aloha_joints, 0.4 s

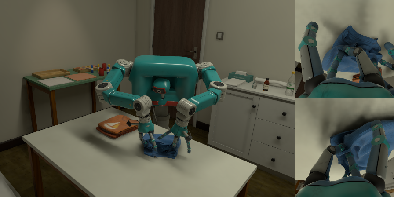R joints 74 29 -59 71 80 -88 -67, 541 -88 50, -3 16 -99, -49 86 15, 0, tips 0 -7 125, 76 0 122, 0 7 127, -75 0 122. L joints 83 20 -69 53 -88 83 24, 560 44 53, -9 -18 -98, 92 -38 -1, 0, tips 0 4 123, 76 0 121, 0 -8 121, -85 0 118. Torso joints 372. Base. Camera 1594 -90 655, -94 -1 -33, -2 100 3
[1.456, 0.353, -1.205, 0.918, -1.535, 1.453, 0.423, 0.00, 0.000, 0.004, 0.123, 0.076, 0.000, 0.121, 0.000, -0.008, 0.121, -0.085, 0.000, 0.118, 1.293, 0.498, -1.030, 1.237, 1.399, -1.536, -1.161, 0.00, 0.000, -0.007, 0.125, 0.076, 0.000, 0.122, 0.000, 0.007, 0.127, -0.075, 0.000, 0.122, 0.372, 0.000, 0.000, 0.000]

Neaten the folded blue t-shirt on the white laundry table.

[1.457, 0.345, -1.211, 0.902, -1.536, 1.459, 0.418, 0.00, 0.000, -0.018, 0.106, 0.075, 0.000, 0.122, 0.000, 0.019, 0.100, -0.086, 0.000, 0.117, 1.294, 0.491, -1.031, 1.220, 1.401, -1.538, -1.170, 0.00, 0.000, 0.018, 0.107, 0.076, 0.000, 0.122, 0.000, -0.031, 0.099, -0.076, 0.000, 0.122, 0.372, 0.000, 0.000, 0.000]
